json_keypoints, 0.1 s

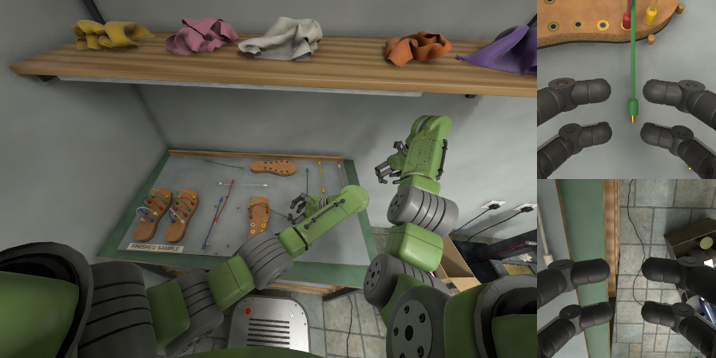R 596 -458 149, 1 0 -100, 0 -100 0, 21, tips 18 -18 131, 18 18 131, -18 19 131, -18 -19 131. L 448 -72 88, 17 62 -77, 97 -23 3, 21, tips 19 18 131, 18 -19 130, -18 -18 131, -18 19 131. Base. Camera 110 1 733, 62 4 -78, 6 -100 0
{"right": {"points": [594.6, -458.2, 269.0, 595.4, -438.0, 148.9, 595.6, -478.7, 149.0], "thumb": [18.3, -18.3, 130.7], "index": [18.4, 18.4, 130.7], "middle": [-18.4, 18.5, 130.6], "ring": [-18.4, -18.9, 130.7]}, "left": {"points": [427.6, -146.9, 179.5, 467.8, -77.2, 88.2, 428.1, -67.8, 87.0], "thumb": [18.5, 18.2, 130.6], "index": [18.4, -18.6, 130.1], "middle": [-18.4, -18.4, 130.7], "ring": [-18.4, 18.9, 131.0]}, "base": [0.0, 0.0, 0.000]}

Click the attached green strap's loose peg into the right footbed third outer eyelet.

{"right": {"points": [594.6, -458.2, 269.7, 595.5, -437.8, 149.7, 595.6, -479.0, 149.7], "thumb": [18.3, -18.9, 130.8], "index": [18.4, 18.9, 130.4], "middle": [-18.4, 19.0, 130.7], "ring": [-18.4, -19.5, 130.6]}, "left": {"points": [438.4, -132.8, 163.3, 470.1, -68.6, 64.9, 429.6, -61.6, 65.0], "thumb": [18.5, 19.1, 130.5], "index": [18.4, -18.5, 130.2], "middle": [-18.4, -18.3, 130.8], "ring": [-18.4, 18.7, 130.9]}, "base": [0.0, 0.0, -0.001]}
